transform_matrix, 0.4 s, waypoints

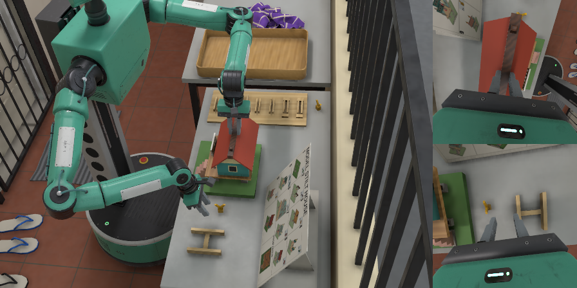R 548 -357 101, 33 9 -94, 27 -96 0, 38. L 569 -88 223, 3 -18 -98, -98 -18 0, 18. Base. Camera 1069 -1310 1595, -29 61 -74, 94 34 -8
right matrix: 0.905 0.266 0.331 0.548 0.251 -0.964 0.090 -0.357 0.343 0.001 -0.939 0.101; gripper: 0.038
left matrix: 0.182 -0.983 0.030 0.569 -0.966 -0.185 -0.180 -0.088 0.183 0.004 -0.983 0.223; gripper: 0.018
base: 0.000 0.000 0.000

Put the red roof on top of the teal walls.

left matrix: 0.182 -0.983 0.031 0.569 -0.965 -0.185 -0.188 -0.088 0.190 0.004 -0.982 0.222; gripper: 0.035
